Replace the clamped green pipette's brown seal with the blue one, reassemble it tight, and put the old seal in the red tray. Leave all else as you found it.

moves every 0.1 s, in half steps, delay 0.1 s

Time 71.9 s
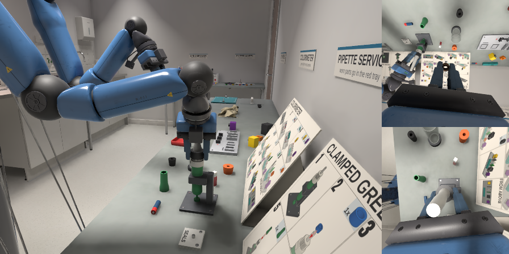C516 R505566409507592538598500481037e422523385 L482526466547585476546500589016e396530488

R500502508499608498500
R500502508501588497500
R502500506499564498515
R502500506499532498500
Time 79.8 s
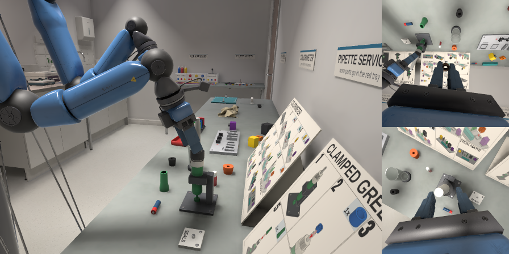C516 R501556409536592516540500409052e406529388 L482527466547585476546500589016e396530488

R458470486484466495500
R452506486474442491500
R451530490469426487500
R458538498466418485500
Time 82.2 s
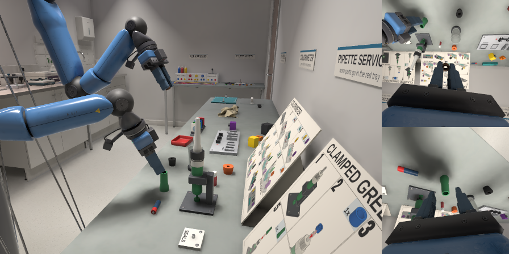C516 R476583427539591517459500591049e380534384 L482526466547585476546500589016e396530488

R507514502
R514528506
R521544508
R523546507
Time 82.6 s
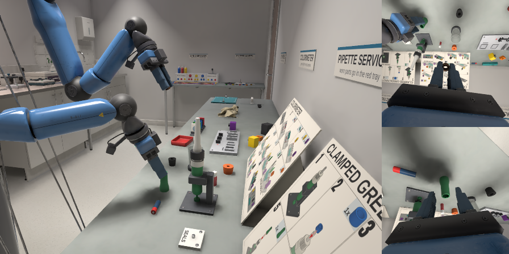C516 R478588428539591517459500591049e382534385 L482526466547585476546500589016e396530488

R517534507
R508522504500502500460
R503510501500502500460
R500502500500500500460
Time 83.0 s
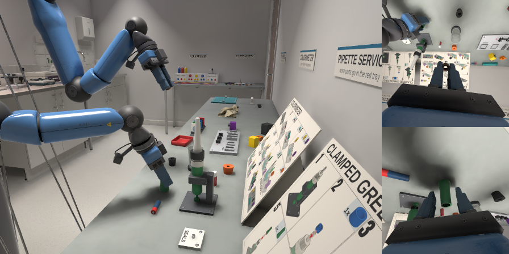C516 R481595429539591517459500591049e386533387 L482526466547585476546500589016e396530488

hold
hold
R500500500500500500465
hold
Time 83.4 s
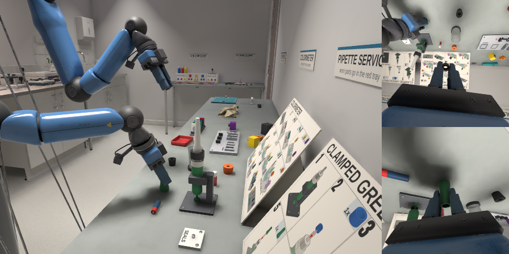C516 R481595429539591517459500591024e386533387 L482526466547585476546500589016e396530488

hold
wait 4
R500482500
R500462500
R505440496
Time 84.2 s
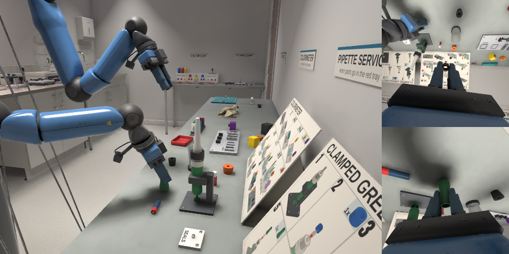C516 R481592429539591517459500591024e386533387 L482526466547585476546500589016e396530488

R510422493500502500500
R516408491500504500500
R517400488500506500500
R519398486500506500500
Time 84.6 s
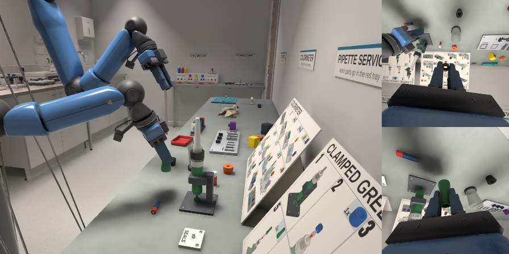C516 R484574428539591516461500592024e387533387 L482526466547585476546500589016e396530488

R521398485500506500500
R521398485500506500500
R521396485
R521396485498504501500
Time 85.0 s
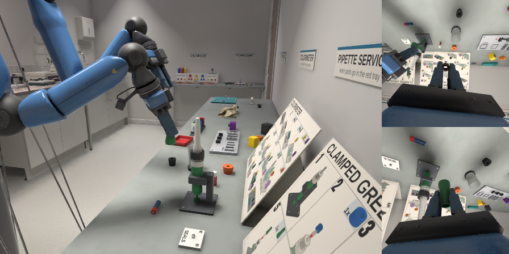C516 R488551424540590515465500594024e395532390 L482526466547585476546500589016e396530488

R522398485498506501500
R530410480500508500500
R539426471500510500500
R553456461500512500500
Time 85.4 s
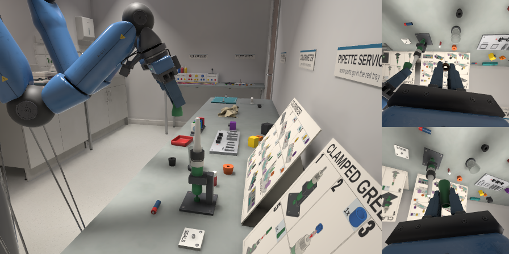C516 R494530420541591513470500595024e409528394 L482526466547585476546500589016e396530488

R561486454500514500500
R551504461500512500500
R534510475499508498500
R515508489
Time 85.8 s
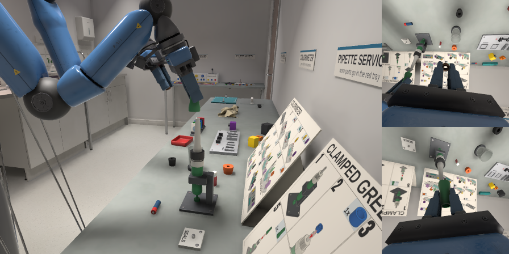C516 R506527411541591509479500598024e420523393 L482526466547585476546500589016e396530488

R503502497
hold
hold
R500512500
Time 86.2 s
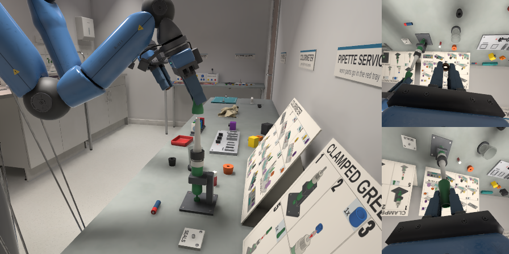C516 R507528410542590508479501598024e420523392 L482526466547585476546500589016e396530488

R500528500
R498546501
R498560501
R498568501
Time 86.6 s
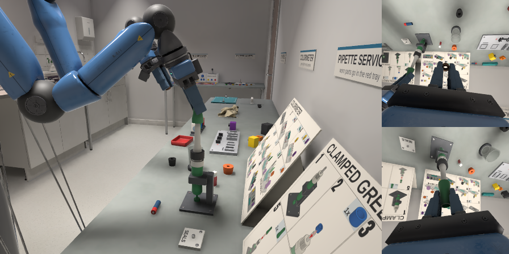C516 R507536411542590508479500598024e417525392 L482526466547585476546500589016e396530488

R498570501
R500556500
R500540500
R500530500
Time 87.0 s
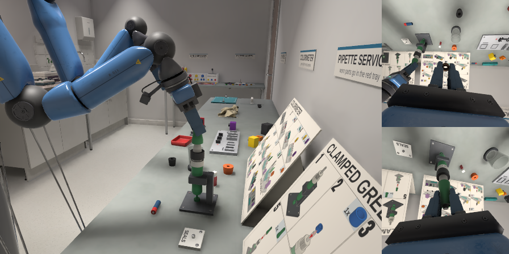C516 R507550411542590508479500598024e411528390 L482526466547585476546500589016e396530488

R500524500
R498520501
R498520501
R498524501
